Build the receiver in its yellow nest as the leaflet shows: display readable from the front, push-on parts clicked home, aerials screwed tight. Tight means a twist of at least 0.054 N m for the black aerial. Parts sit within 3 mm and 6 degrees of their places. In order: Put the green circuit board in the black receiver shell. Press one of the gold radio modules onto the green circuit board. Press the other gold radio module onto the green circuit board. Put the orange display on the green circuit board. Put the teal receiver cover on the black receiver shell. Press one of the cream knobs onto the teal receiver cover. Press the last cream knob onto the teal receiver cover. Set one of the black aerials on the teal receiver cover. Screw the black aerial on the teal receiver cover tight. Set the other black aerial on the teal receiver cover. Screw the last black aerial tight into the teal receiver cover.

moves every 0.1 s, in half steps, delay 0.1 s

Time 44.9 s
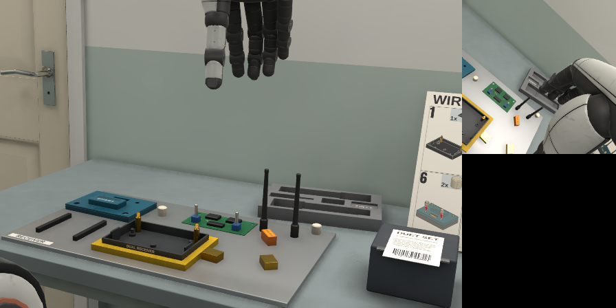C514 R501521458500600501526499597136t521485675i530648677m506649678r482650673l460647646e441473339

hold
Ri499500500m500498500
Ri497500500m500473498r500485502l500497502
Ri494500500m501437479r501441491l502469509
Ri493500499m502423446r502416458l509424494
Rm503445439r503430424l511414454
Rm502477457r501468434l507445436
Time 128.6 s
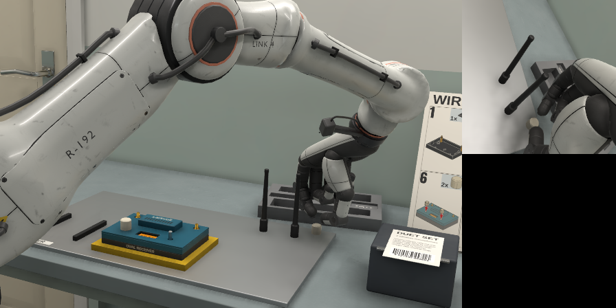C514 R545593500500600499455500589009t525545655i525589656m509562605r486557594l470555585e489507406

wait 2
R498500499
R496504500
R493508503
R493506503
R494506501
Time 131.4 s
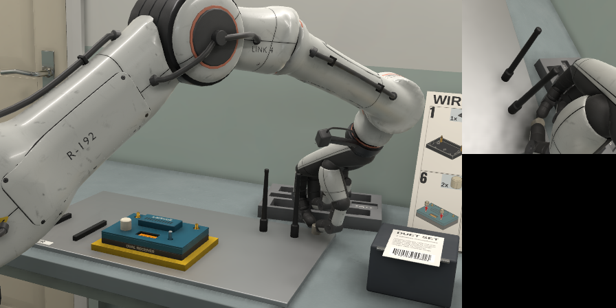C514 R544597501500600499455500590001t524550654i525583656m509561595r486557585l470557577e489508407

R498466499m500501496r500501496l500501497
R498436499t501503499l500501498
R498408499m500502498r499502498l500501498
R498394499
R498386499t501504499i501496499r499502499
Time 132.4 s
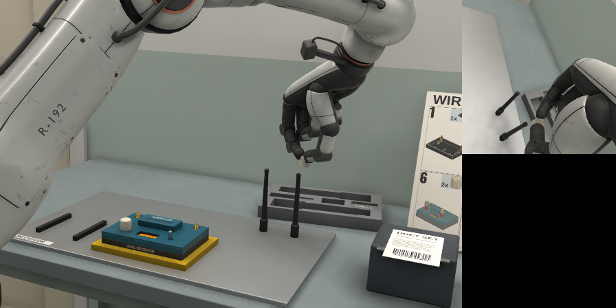C514 R532564494501600500455500590002t525550655i526583657m509564589r486561580l469560572e475490397

R407532453t501508496i501493496
R407530453t501509496i501492496
R404530449t501510496
R404530449
R409530453
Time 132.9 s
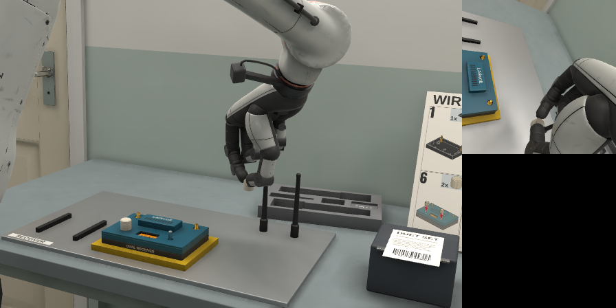C514 R506573481501600500456500590002t524550655i525583657m509564589r486561580l469560572e456478382

R413530455
R419526459
R427524462
R439520469
R450518474
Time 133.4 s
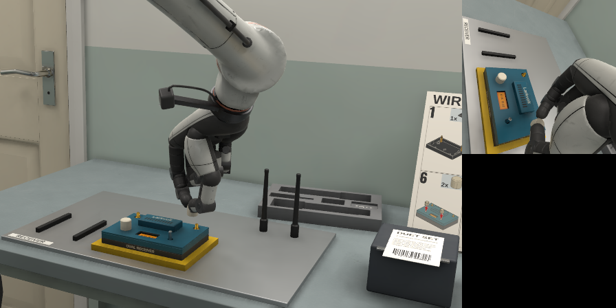C514 R485581470501600500456500590002t524550655i525583657m509564589r486561580l469560572e444474371

R462516481
R475512487499500502500
R486510492t502508496
R493506496t502505498i501495498r500501499
Rt501504498i500496498
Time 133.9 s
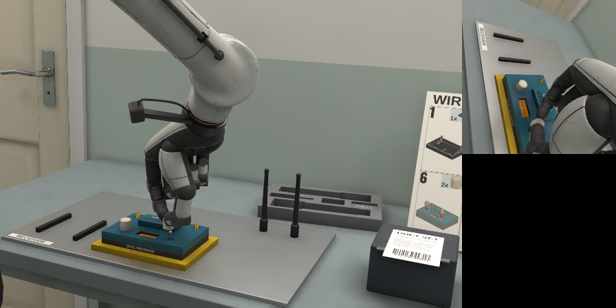C514 R479584467500600500456500590002t525550655i525583657m509564589r486561580l469560572e441473368

Ri501496498m500500501r499500500l501499501
Rr500499501
hold
R503500499
R506502501
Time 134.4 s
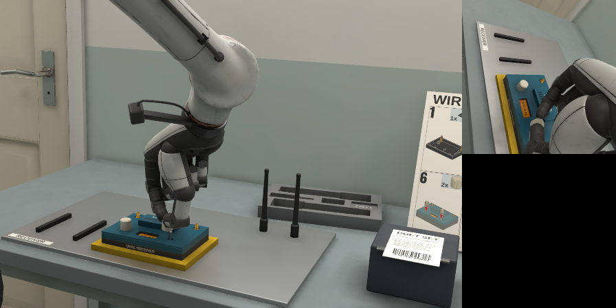C514 R479584467500600500456500590002t525550655i526583657m509564590r486561580l469559573e441473368

R508502503
R504502500
R501502498
R501504498
R501506498
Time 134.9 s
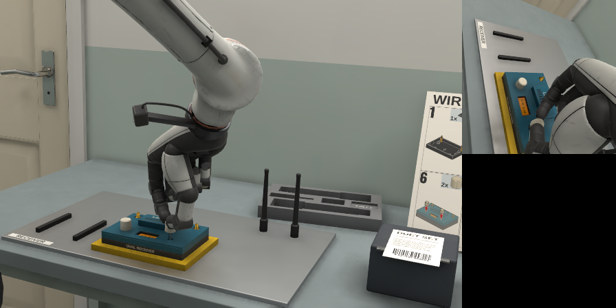C514 R480585468500600500456500590002t525550655i526583657m509564590r486561580l469559573e442473369

R499508497
R498510499
R500510500
R500506500
R501502498
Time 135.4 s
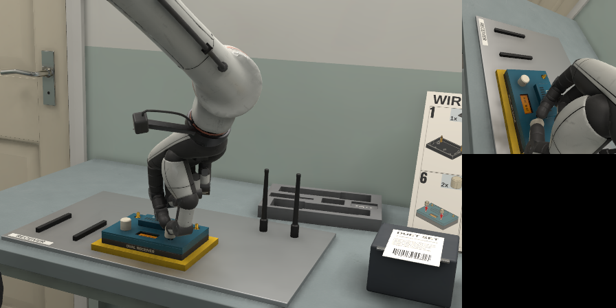C514 R480588468500600499456500590002t525550655i526583656m509564590r486561580l469559573e443473370

hold
Rt501506498
Rt501505498
R500502500t501506498i501495498
R500504500t501508497i501493497
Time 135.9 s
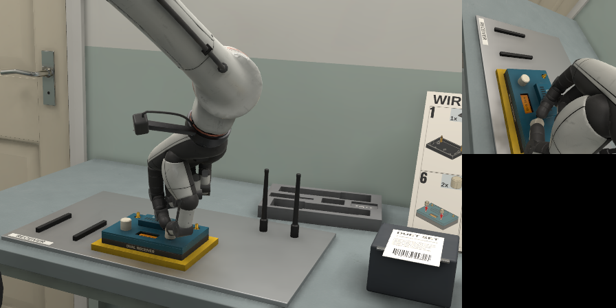C514 R480588468500600500456500590002t525550655i526583657m509564590r486561580l469559573e443473370

R498508499t501509496i501491496
R498512499t502511495i502490495r499501499
R500514500t502513494i502488494
R501514498t502515493i502486493m500500499
R499516497t502517493i502485493l500501500
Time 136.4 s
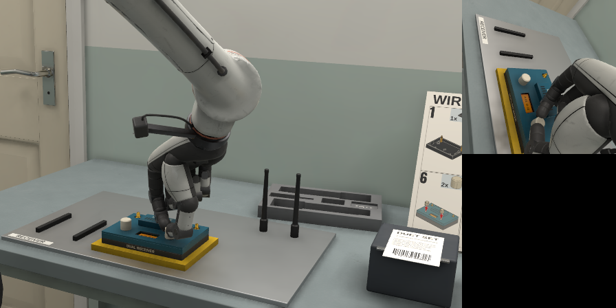C514 R480589468500600500456500590002t525550654i526583656m509564590r485561580l469559573e443473371

R499520497t502518492i503483492r500500499
R499522497
R499524497
Rl501500500
R501524498
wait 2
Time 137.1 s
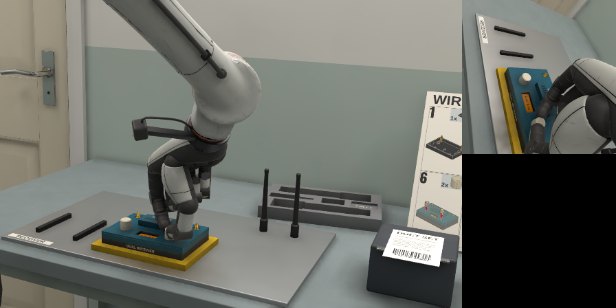C514 R480589468500600500456500590003t525549653i526582655m509564589r485561580l469560572e444473371

R499516497
R499508497
R501504498
R501502498t501514494i502487494
Rt500505498i501495498
Rt500499500i500500499
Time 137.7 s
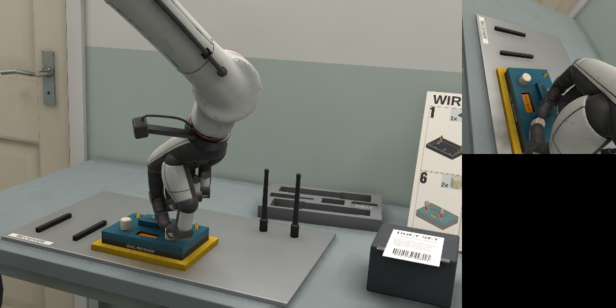C514 R480589468500600500456500590002t525550654i526582656m509564589r485561580l469560572e443474370

Rt500498500i500501500
Rt500497500i500502500
Rt500497500i500503500
hold
Ri499502500
Ri499502500m500499505r500499502l500499502
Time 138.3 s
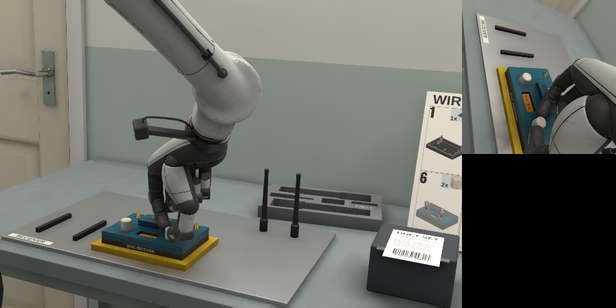C514 R480589468500600500456500590008t525546654i525586656m509564589r485561580l469560572e443474371

Rm500498510r500500505l501497507
Rm499498512r500498505l501498505
Rm499499510r500497509l501498507
R498498499i500500501m500500506l501499506
Rr500501505
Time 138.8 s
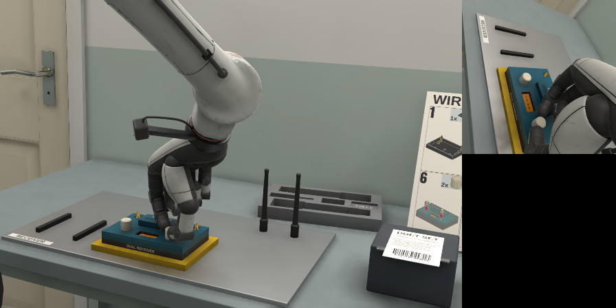C514 R480589468500600500456500590008t525546654i525588656m509561603r486558590l469556581e443473371

Rm500501502r500500503
R501496498t500499501r500500502l501500502
R501482498
R500464500m500500501r500499501
R500446500r500499501
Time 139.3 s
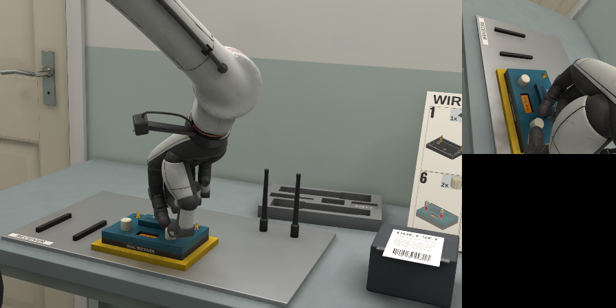C514 R480585468500600500456500590009t525545655i525588657m509562605r486558593l470556585e442473369

R501440498
R501448498
R498468499
R500484500
hold
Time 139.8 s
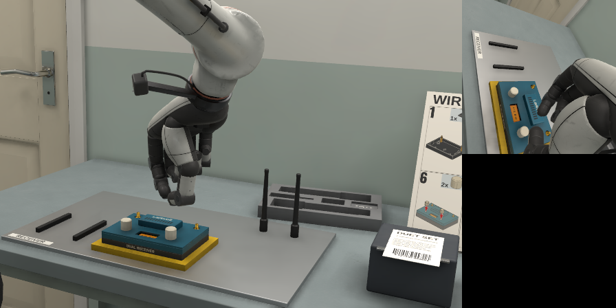C514 R480574468500600500456500590009t525545655i525588657m509562605r486557594l470556585e439473365

hold
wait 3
Rt500499501i499502502
Rt500490511i497514513
Rt499469521i496536521
Rt500456520i496550516
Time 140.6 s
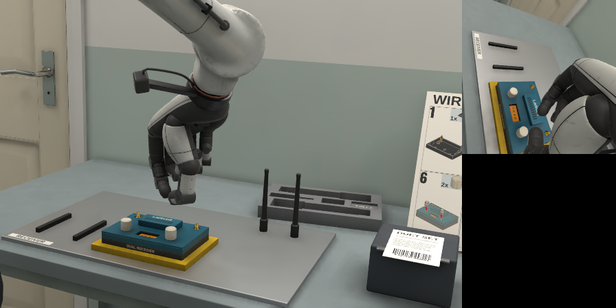C514 R480574468500600500456500590020t525539662i523598667m509562605r486557594l470556585e439473365

Rt499456509i500542505
Rt497469499i501522497
Ri501507498
hold
hold
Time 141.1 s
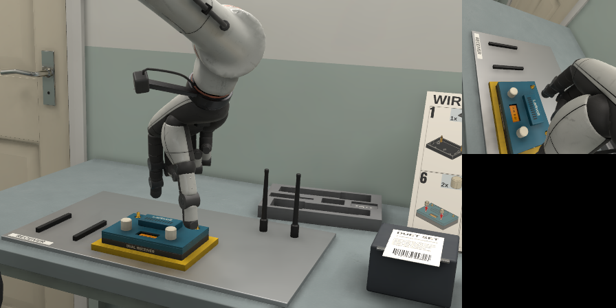C514 R480574468500600500456500590097t521485675i521645677m509562605r486557594l470556585e439473365

hold
hold
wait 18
R513494506t500512502i500495502
R529488514500502500500t500517502i500489502
R546484521t500516501i500489501
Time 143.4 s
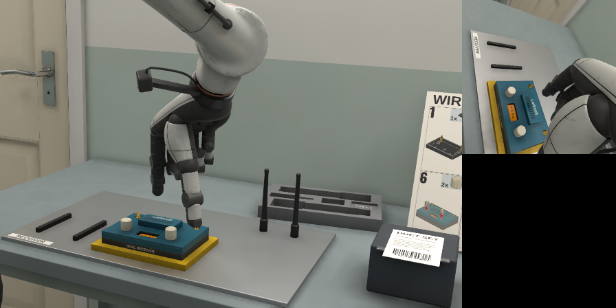C514 R483573469500600500456500590086t521495677i521642678m509562605r486557594l470556585e441473367

R554480527500504500500t500512500i500490500
R556478528500504500500t500511500i500490500
R555480525500504500500t500514500i500489500
R557480526501504498500t500513500i500489500
R557480526501504498500t500510500i500490500
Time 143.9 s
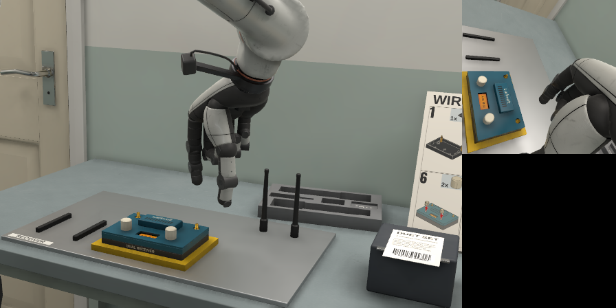C514 R498568477499600499459500591056t521516677i521624678m509562605r486557594l470556585e450475376

R557478526501504498500t500509500i500489500
R557478526501504498500t500509500i500489500
R554480527501504498500t500508500i500489500
R554480527500506500500t500509500i500488500
R557478526t500509500i500487500
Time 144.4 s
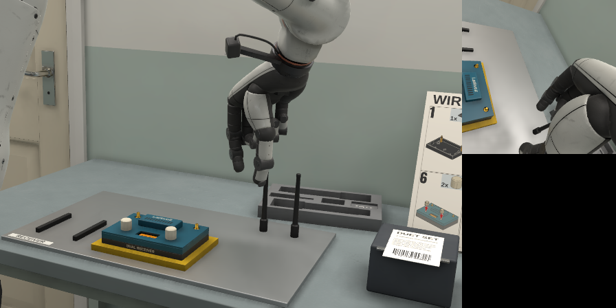C514 R514562484499600499463501593034t521529677i521606678m509562605r486557594l470556585e459479384

R557478526501504498500t500502499i500495499l500500499
R557484526501504498500t501512497i501486497m500500497r500501497l500500497
R557490526503504499500t500502500i500497500m499500500r500501500l500499500
R557504526501504498500t501507499i501492499m500500499r500500499l501500500
R551518525501506498500t499495501i499504501m500500502r500500502l501500502
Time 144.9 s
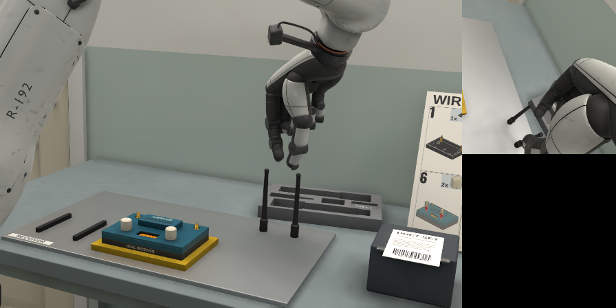C514 R530560492499600499466501594019t522538676i522595677m509562604r486558593l470555584e471487393

R536536518t500503500i500496500m500500501r500499500l501500500
R522548509501504498500t500497501i499504501r500500501l500500501
R511552505
R503548502504504498500
R498544499
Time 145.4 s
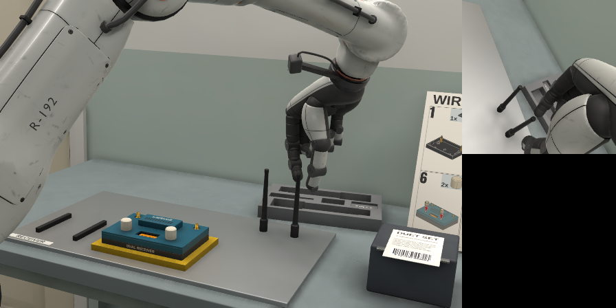C514 R536572496499600500470500595021t522536676i522597678m509562605r486557594l470556585e476491397

R498540496501502498500
R498538499
R498532499500502500500
R498526499
R498520499
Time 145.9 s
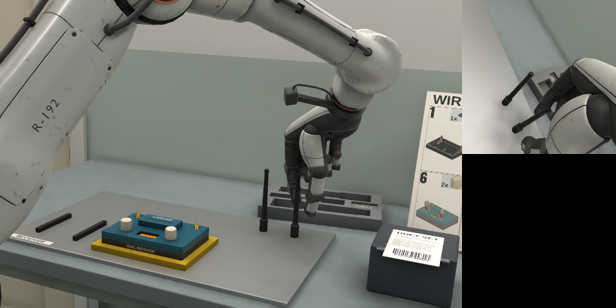C514 R536582495499600500471500596022t522536676i522597678m509562605r486557594l470556585e477492398

R498516499
R497512498
R498508499
R499504497
R499502497
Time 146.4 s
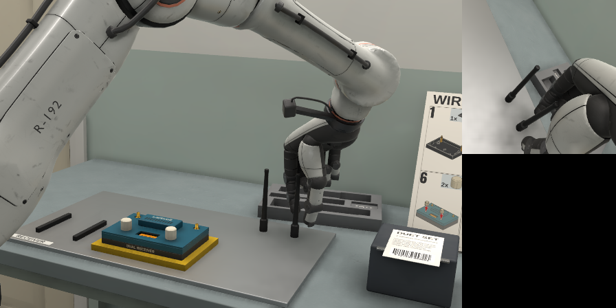C514 R536586495499600500471500596022t522536676i522597678m509562605r486557594l470556585e477493398

hold
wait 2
R497500501
R497504501
R494508501
R494508501
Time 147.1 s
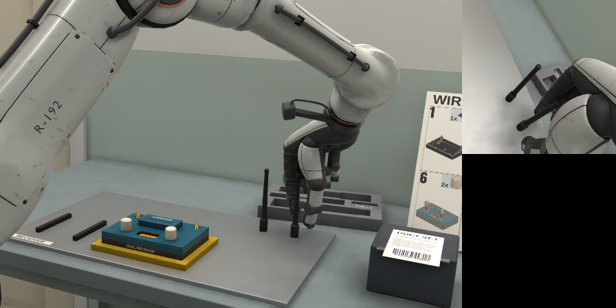C514 R536587496500600500471500596022t522536676i522597678m509562605r486557594l470556585e478493399

R494508501
R496508500
R494508499
R495508497
R495508497
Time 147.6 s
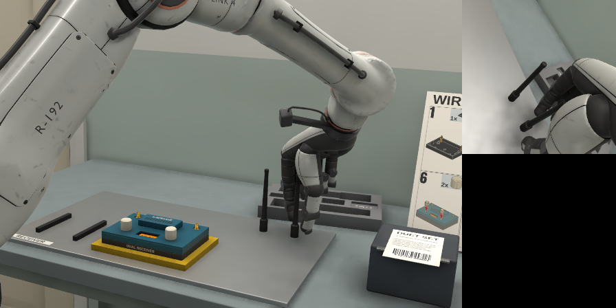C514 R535590496500600500471500596022t522536676i522597678m509562605r486557594l470556585e477493399

R495506497
R494502499
hold
hold
Rt500502500i500498500
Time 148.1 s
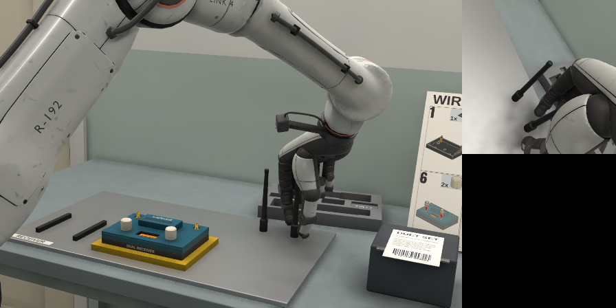C514 R534591496500600500471500596021t522536676i522596678m509562605r486557594l470556585e477493399

Rt500505500i500495500
hold
Rt500504500i500495500
Rt500503500i500495500
Rt500503500i500495500
Rt499503500i500495500
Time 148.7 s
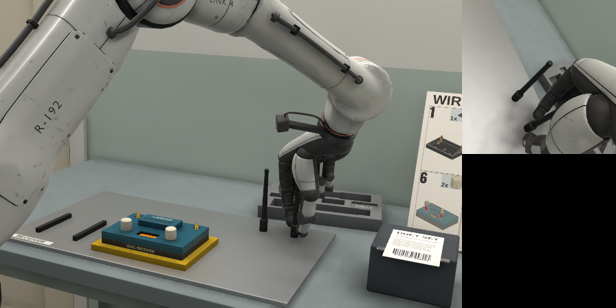C514 R534591496500600500471500596011t522543676i522589678m509561605r486557594l470556585e477493399

Rt499503500i500495500
Rt499504500i500494500
Rt500504500i500494500
Rt500504500i500494500
Rt500504500i500499499
